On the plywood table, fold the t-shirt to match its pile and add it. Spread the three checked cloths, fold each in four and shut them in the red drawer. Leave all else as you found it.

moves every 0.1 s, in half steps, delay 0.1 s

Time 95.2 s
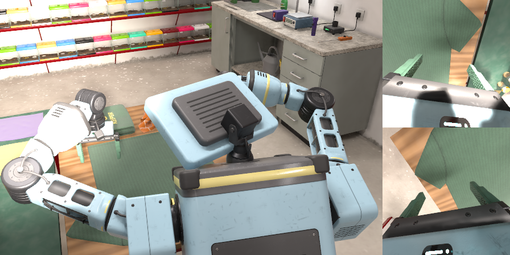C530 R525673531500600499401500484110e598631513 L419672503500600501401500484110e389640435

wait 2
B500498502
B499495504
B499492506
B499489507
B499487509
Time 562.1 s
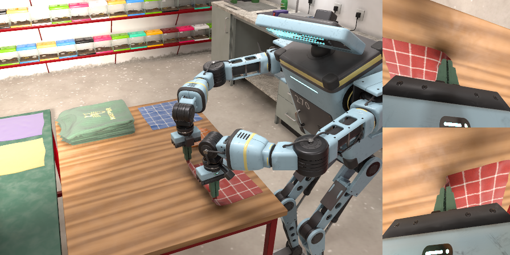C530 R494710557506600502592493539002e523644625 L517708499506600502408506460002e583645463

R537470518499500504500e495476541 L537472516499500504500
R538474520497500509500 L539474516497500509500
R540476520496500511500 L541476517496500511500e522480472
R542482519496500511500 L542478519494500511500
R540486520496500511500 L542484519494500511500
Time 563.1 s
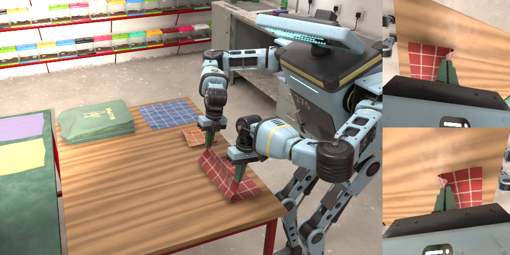C530 R516704566483598493590519539002e523639647 L539702509483598493410481461002e594642451

R537522518491500520500e506508523 L539522518491500520500
R536522518493500519500 L539522516491500520500
R533524517493500519500 L535524514491500520500
R533528515491500520500 L533528515491500520500e499518504
R529528513491500520500 L531528513491500520500
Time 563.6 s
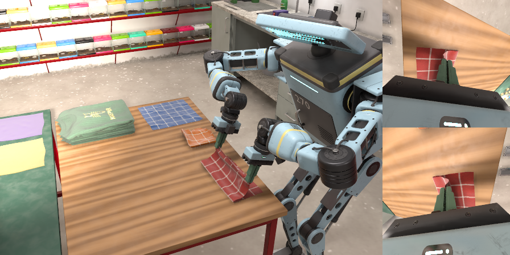C530 R526710571465592485585538537002e525644652 L549709513465592485415462463002e595646450

R524528512493500517500 L526526512491500518500
R518524509494500515500 L520524509494500513500
R511516506496500511500 L513518506496500511500
R507508503
R502504502
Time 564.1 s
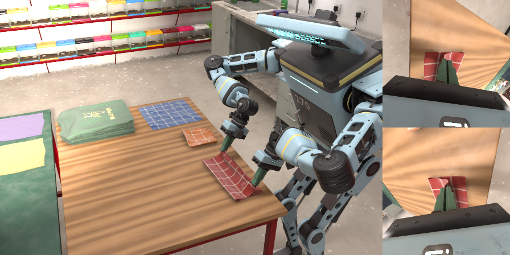C530 R530715573455587480580550535002e526650653 L554714515454587480420450465002e595652452

L500500500
hold
hold
R503508504499500504500 L504510501498500502500
R507518505497500507500 L509518505497500507500
R509522507497502507500 L511520506495500509500
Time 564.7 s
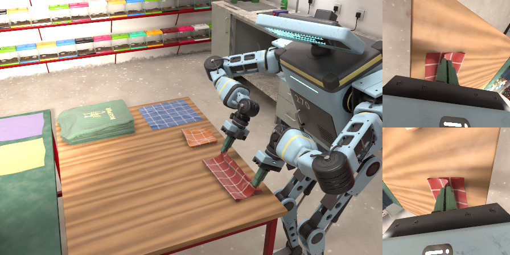C530 R531717573453586479578552534002e527652653 L555716516453586480421448466002e595654453

R507520505497502509500 L511520506495500507500
R507520507497500509500 L511522504497500507500
R507518507497500507500 L509520505497500507500
R503510504 L507510503
R500504502
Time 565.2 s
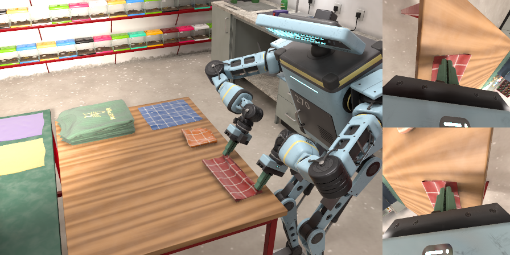C530 R533722575448582477575557533002e528656654 L557720517448582477425443468002e594659455

hold
hold
R500498502500500500516 L502498500500500500516
R502496502502500498500 L502496502502500498500
R502496502 L502496502
R502498500
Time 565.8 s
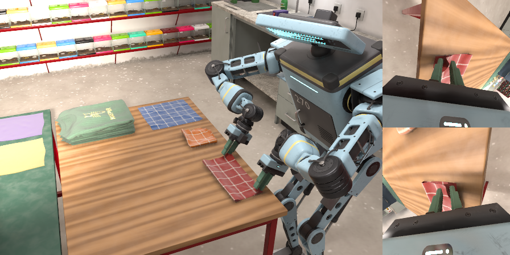C530 R533721575449583478576556533018e528656654 L558720517449583478424444467018e595658455

hold
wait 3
R500500500501500496500e496490499 L500500502501500496500
R502502500504500489500 L502500502504500489503
R504502501507500483500 L504502501507500483500
R507504503511500478503 L506506501511500478500e505484491
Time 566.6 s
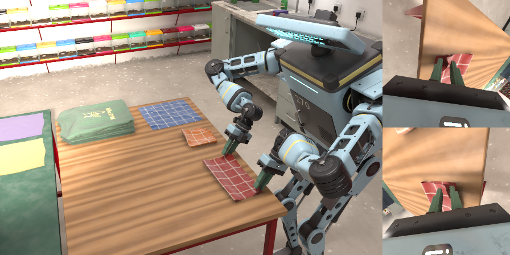C530 R534722575453586480579551534018e527654654 L558720518453586480421449466021e595657454

R507506505512500476500 L507506503512500476500
R509506503512500474500 L509506503512500474500
R511506504512500472500 L511506504512500472500
R511506506512500472500 L511506506512500472500
R513508506512500472500 L513506506512500472500
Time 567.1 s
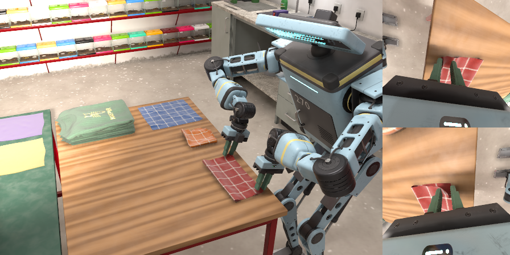C530 R536723576475596490588527538021e526651653 L561722519476596489411473462021e596654452

R517506507512500472500 L517506507514500473500
R524502510512500476500 L524502510512500476500
R526496510509500480503e497490494 L526498512509500478503
R522490509506500485500 L522490511506500485500
R513486508503500491500 L513484506503500493504
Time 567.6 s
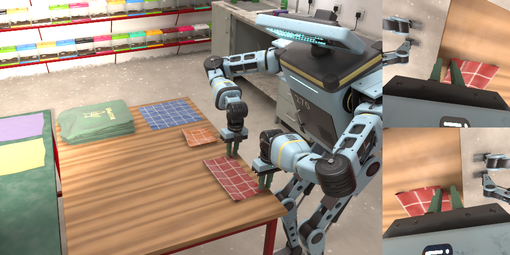C530 R542723578497600499592503540024e526649652 L566722521498600499408498460024e596654452

R507478505502500498500 L509478503502500498500
R505474503 L504474501
R502478502 L502478500
R500484500 L500482500
R500490500
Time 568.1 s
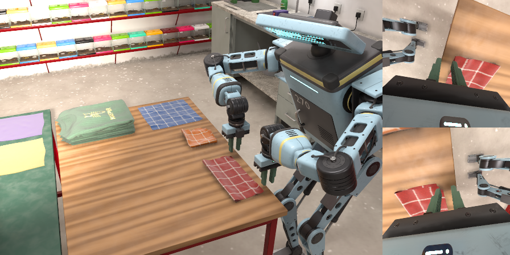C530 R544718579500600500592500540024e525646653 L568716522500600500408500460025e596651451

hold
hold
hold
R502494498500504500503 L498496498500504500500
R501488494500510500504 L493490495500510500503e496484499
R503480491500518500500 L488484492500518500500
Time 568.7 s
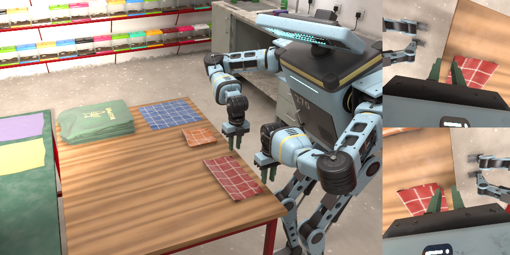C530 R544716579500600500593500538028e525645652 L567715522500600500407500462026e596650451

R504476489500522500500 L486480488500522500500
R504472485500526500500 L484478487500526500500
R505472483500528498504 L484478487500528500504
R505474481500528498500 L484480487500528500500
R505476481500528500500 L482480487500528500500
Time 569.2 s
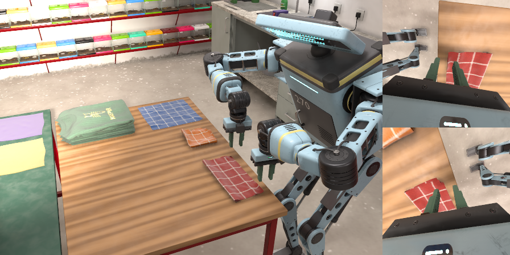C530 R545709575500600500599500515032e524644649 L563709518500600500401500485032e596645449

R507478479500528500500e494488477 L482484487500528500500
R507482479500528500503e494486477 L482486487500528500504
R506488477500528500500e496496476 L480490489500528500500
R506492477500528500500e497502472 L480494491500528500500
R508496474500528500500 L480498491500528500500
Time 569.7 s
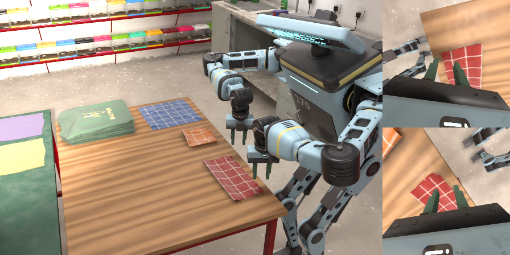C530 R546704569500600500599500489035e523642642 L558705515500600500401500511036e596642449

R508500472498528500500 L480500489500528500500
R507500470498528500500 L478500489500528502500
R507500470500528500503 L480500491500528500503
R511500468500528500500 L480500491500528500500
R511502466500528500500 L478500491500528500500
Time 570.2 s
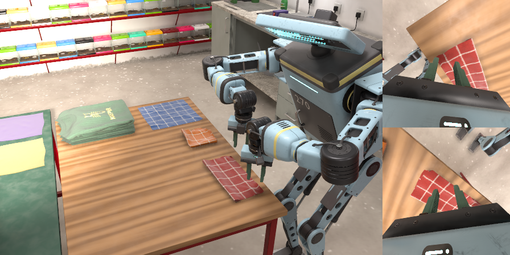C530 R548704562500600500593500462038e522644633 L553705513500600500407500538039e595641449

R510502464498528500500 L478500489500528500500
R510500464498528500500 L478502489500528500500
R510502462500528498500 L478502491500528502500e494492503
R510504460500528498503 L478502491500528502503
R511504458500528500500e507502456 L478502491500528500500
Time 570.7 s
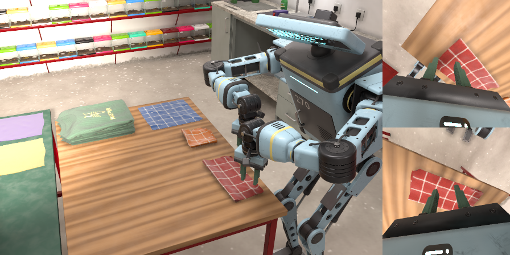C530 R551704551500600500579500439038e523647622 L547706510500600500421500561039e594640450

R513502457500528500500e509500454 L478504491500528500500
R513504455498528500500e509504456 L478506491500528500500
R512506453498528500500 L480508491500528500500
R512506451500528500500 L478506489500528500500
R512506451500528500500 L476506490500528500500
